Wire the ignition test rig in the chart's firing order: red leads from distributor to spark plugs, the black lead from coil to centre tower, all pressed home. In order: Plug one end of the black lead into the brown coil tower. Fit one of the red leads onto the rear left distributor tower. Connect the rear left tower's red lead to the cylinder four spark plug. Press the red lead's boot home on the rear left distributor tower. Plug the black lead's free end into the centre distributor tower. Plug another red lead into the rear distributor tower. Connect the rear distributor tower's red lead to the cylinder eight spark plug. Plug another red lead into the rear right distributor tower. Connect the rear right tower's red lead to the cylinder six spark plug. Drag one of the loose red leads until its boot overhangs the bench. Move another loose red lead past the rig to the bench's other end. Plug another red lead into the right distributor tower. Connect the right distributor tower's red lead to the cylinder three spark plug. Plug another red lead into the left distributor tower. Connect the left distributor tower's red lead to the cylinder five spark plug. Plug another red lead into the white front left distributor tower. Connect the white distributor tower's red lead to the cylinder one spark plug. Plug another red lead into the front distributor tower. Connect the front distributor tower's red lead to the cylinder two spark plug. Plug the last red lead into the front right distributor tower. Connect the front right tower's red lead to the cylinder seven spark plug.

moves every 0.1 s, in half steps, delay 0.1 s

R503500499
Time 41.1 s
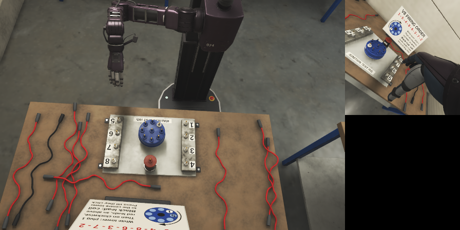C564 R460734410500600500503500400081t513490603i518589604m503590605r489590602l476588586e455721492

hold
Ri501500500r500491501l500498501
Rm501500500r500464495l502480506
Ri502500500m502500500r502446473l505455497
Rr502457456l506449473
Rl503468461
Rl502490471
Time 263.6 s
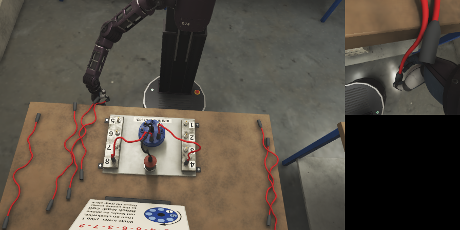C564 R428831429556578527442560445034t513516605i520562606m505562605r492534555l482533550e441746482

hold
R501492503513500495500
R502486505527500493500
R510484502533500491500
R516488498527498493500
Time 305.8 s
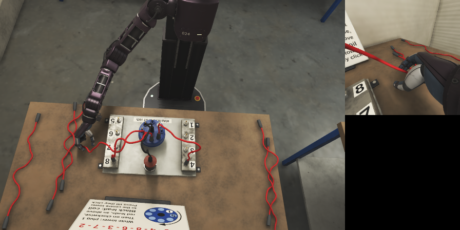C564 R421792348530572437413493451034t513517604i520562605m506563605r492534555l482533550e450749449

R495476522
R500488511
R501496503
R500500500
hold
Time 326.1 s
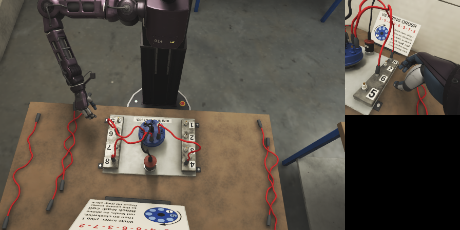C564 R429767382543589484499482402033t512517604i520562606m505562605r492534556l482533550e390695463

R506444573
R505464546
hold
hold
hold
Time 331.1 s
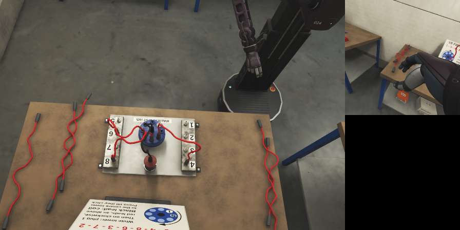C564 R627756441544589484500483402033t512517604i520562606m505562605r492534556l482533550e588683520

R529522445494478519500
R536528431492472523500
R531526433491472525500
R526526442491472525500
R525522445489472524500
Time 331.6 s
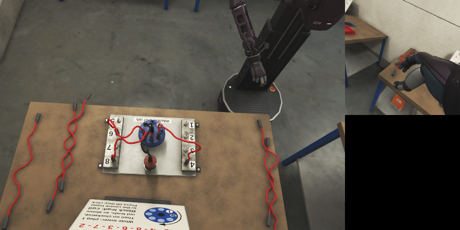C564 R632762428531594487522479405033t512517604i520562606m505562605r492534556l482533550e586691503

R524520447489470524500
R524520447487468523500e508594477
R523520449488468521500
R523520449487468523500
R524522452487470523500
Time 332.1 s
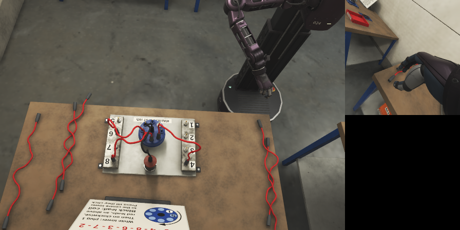C564 R637768415517597484550478416033t512517604i520562606m505562605r492534556l482533550e589712495

R524520452487470523500
R524520452488470521500
R523520453486470520500
R523522453486470520500
R523526453486470520500
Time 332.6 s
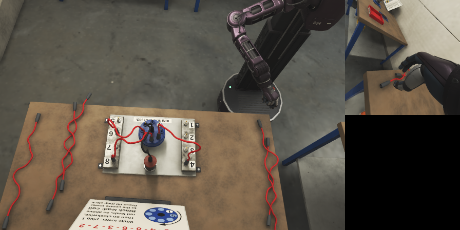C564 R642774402505597477573481435033t512517604i520562606m505562605r492534556l482533550e596725485

R522532455487468518500
R519542463485468518500
R514552473485468519500
R509562484483470519500
R506568496485470518500
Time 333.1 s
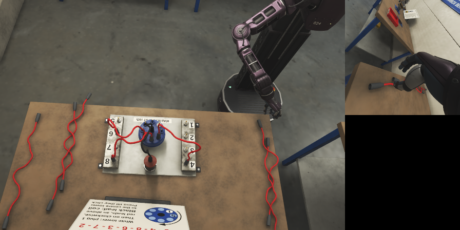C564 R646782393498594467589487457033t512517604i520562606m505562605r492534556l482533550e603732477

R501566503487474514500
R500544504491482511500
R501522503
R502508501499496502500
R503504499500498500500
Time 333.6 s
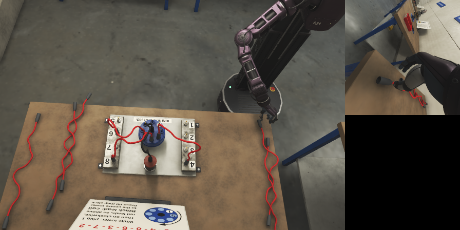C564 R646795392496591458597493475033t512517604i520562606m505562605r492534556l482533550e608738475

hold
hold
R502498501
hold
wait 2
R488518503500502500500
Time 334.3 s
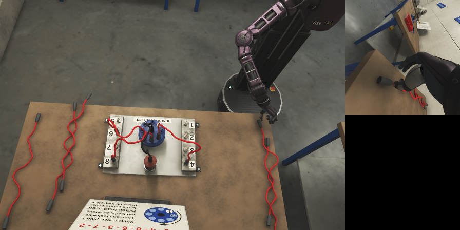C564 R646796392496591458597493476033t512517604i520562606m505562605r492534556l482533550e608739475

R477536503500504500500
R477546503
R488540501499502502500
R497534501
R502524501
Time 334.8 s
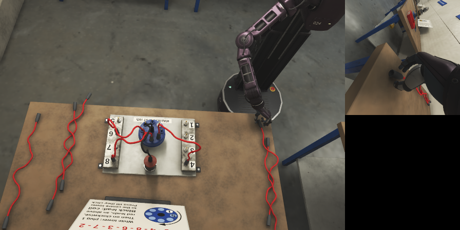C564 R642804392495591458596493474033t512517604i520562606m505562605r492534556l482533550e611742475

R504512502
R501508503
hold
Ri500501500
Rt501499500
Rt501504500i500495500m500495500
hold
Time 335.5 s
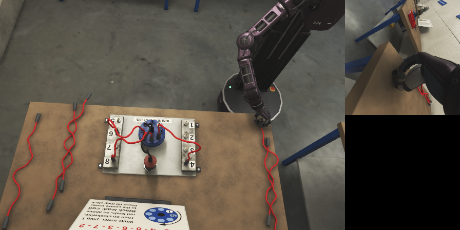C564 R642806392495590457596493474033t512517604i519562605m505562605r492534556l482533550e612743475

Rm500495500
Rt501504500i501494500m500495500
Rt500504500i501493499m500495500
Rm500495500
Rt500499500i500492499m500500499
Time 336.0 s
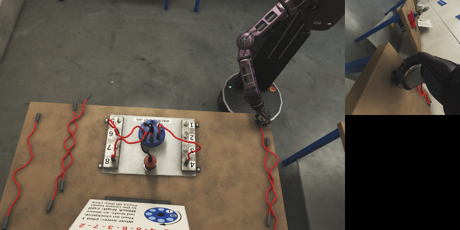C564 R643806392496590457596492474023t513522604i520560606m505555606r492534556l482533550e612744475

Rm500501499
hold
Ri500492499
hold
Ri500492499
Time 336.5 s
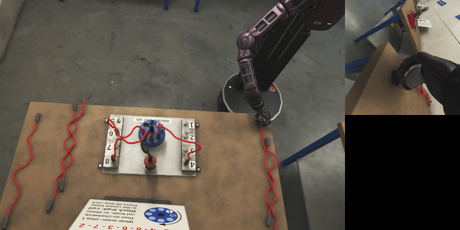C564 R643806392496590457596492474024t512520604i520558606m505556605r492534556l482533550e612744475

Ri500492499
Ri500492499
Ri500491499
Ri500490499
hold
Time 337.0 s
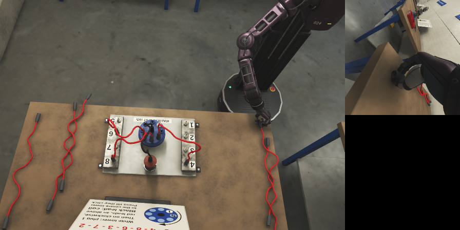C564 R643806392496590457596492474023t512520604i520555607m505556605r492534556l482533550e612743475

Ri500489498
Ri500488498
Rt501507499i499491497m500498499r500500499
Rt501514497i498490496m500494498r500500498l500501498
Rt502519494i497488494m499491497r500500497l501500498
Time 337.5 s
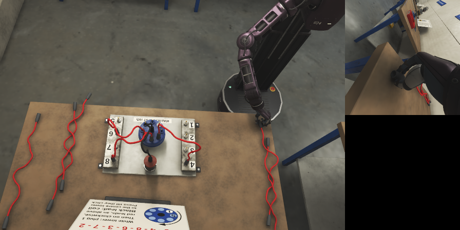C564 R643805392496590457596492474018t513521604i521549607m505555605r492534556l482533550e612743475

R491508516t501516495i498488495l501500498
R478506538i498488496r500500498l501500498
R466504566m500493498r500500498
R457502586502498501500r500500498l500500498
R455502600t502515495r500500498l500500498
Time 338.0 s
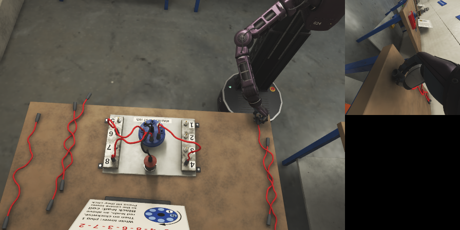C564 R638806400495590457596493474013t512524604i520548606m505553604r492533552l483533546e605741485

R455502605
R460506607500496500500t502516495r500500498l500501498e458456578
R466512605
R472524601
R477536595502498501500r499501499l500501499
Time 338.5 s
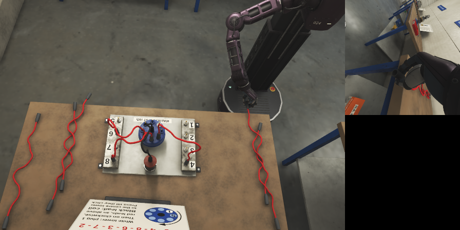C564 R628807423496590457597492476013t512524604i520548606m505553605r492533549l482534544e597733500

R483548567
R490562531t501510497i498491497m500496498
R499554502r500501499
hold
Rt502513497m500496499r500501499
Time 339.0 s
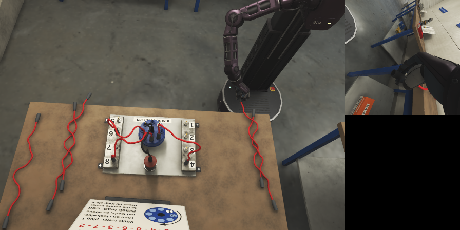C564 R624819436497590457597492477014t512523604i520547606m505552604r491534548l482535543e600738509

R502500501t502512497i499492497m500497499r500501499
hold
hold
hold
hold
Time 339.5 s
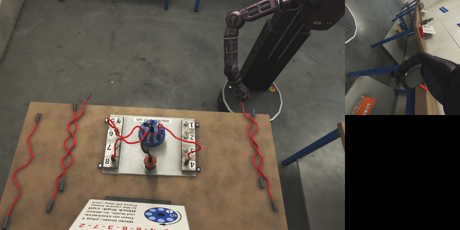C564 R624820436496590457597493477014t512524604i521547606m505553604r492536547l482535543e600739509

hold
hold
hold
hold
hold
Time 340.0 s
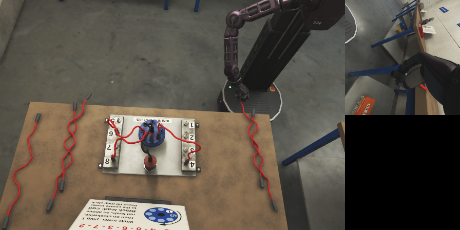C564 R624820436496590458597493477014t512524604i521547606m505553604r492536547l482535543e600739509

hold
hold
Rt503509498i498494498
Rt501504499i499498499m500499500
Rt500499500i500501500m500501500
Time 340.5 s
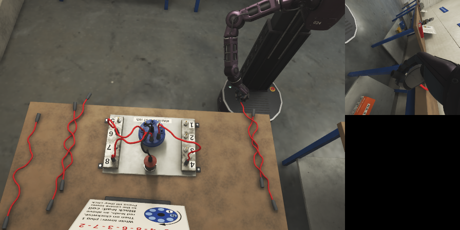C564 R624820436496590458597493477014t512523604i521547606m505553604r492536547l482535543e600739509

Rt500497500i500503500m500503500
Rt500495500i500504500m500505500
Rt501491500i501517499m500510501r500498502l500498502
Rt501494500i500513499m500507501r500498505l500498504
Rt501498500i499509499r500499504l500498505
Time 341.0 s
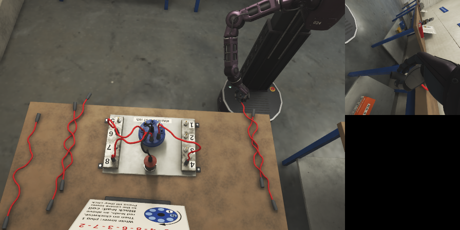C564 R624820436496590458597493477026t512518604i521554606m505559604r492535547l482534543e600739509

Rr500500503l500500502
Ri499500500r500500502l501500501
R502496501l501500501
R500472509r500500502
R499444517l500500501e465442515
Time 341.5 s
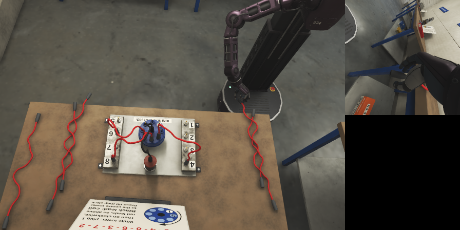C564 R624819437496590458597493477034t513516604i520563605m505562605r492534553l482533548e599737510

R488434526r500500502l500500501e459428517
R477442527l500500501
R466460526l500500501
R463474523r500500501l500500501
R471488515
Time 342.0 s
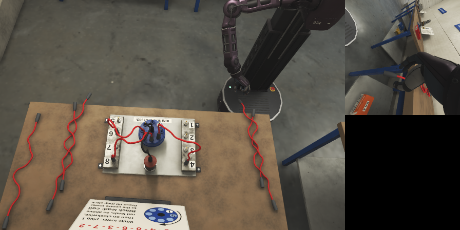C564 R619806443496590458597493477034t513516604i520563605m505562605r492534555l482533549e592723514

R484494506
hold
R501500498
hold
hold
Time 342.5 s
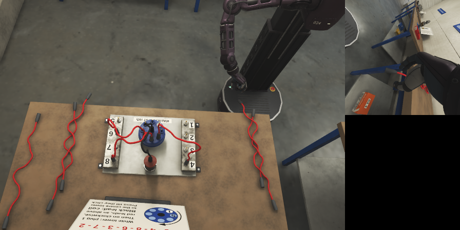C564 R615805444496590458597493477034t513516604i520563605m505562605r492534555l482533550e592722515

R503500499
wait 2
R500502496510510498500
R496504489522520495500
R493506486529526493500
R492506488528526495500
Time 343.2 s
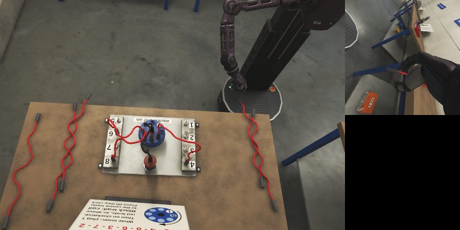C564 R615806443495593464595493470034t513516604i520563605m505562605r492534555l482533550e591722513

R493504490528528495500
R495504491527528494500
R496504489527530494500
R496504489526530496500
R493504490525530498500
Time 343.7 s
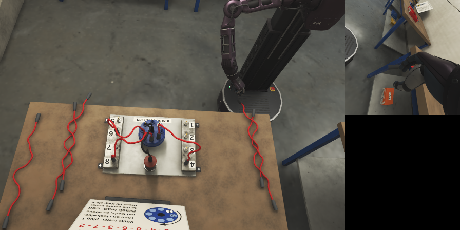C564 R613808441494599491584500445034t513516604i520563605m505562605r492534555l482533550e590719504

R495504491525530498500
R495504491526530496500
R496504489525532498500
R495506491523532497500
R497506492522532499500
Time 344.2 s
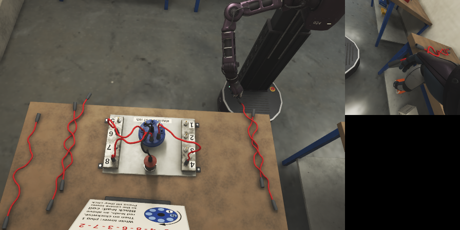C564 R611809440497599514567512427034t513516604i520563605m505562605r492534555l482533550e591721499

R497506492522534499500
R495504491522534501500
R494504493520534500500
R494504493520534500500
R496506494519534502500
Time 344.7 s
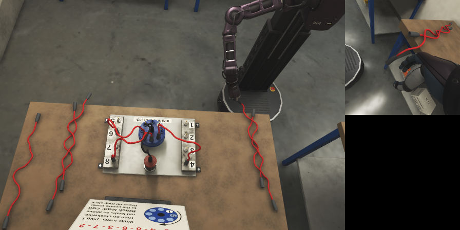C564 R610810438504595532543527414034t513516604i520563605m505562605r492534555l482533550e592723496

R494506493519534502500
R495506491518534504500
R494504493518534504500
R494506493517534506500e506504483
R496506494515536505500
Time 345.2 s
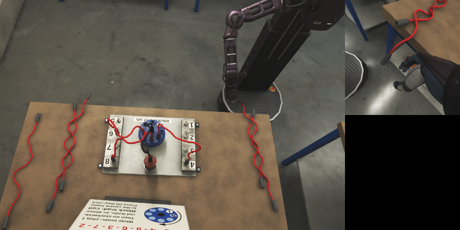C564 R608812437513589543519540411034t513516604i520563605m505562605r492534555l482533550e594725493

R497508492515536505500
R498508495515536505500
R500508496515536507500
R503508497514536508500
R505510498512536508500
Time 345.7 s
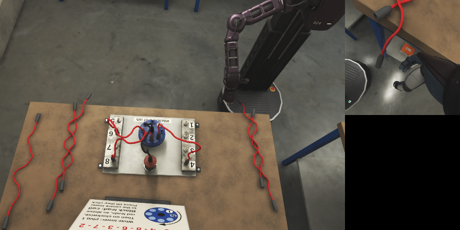C564 R607814436525583550487553417034t513516604i520563605m505562605r492534555l482533550e596728489

R508510497512536508500
R510508498512536508500
R510506498511534509500
R507504499506524507500
R504502500503512503500
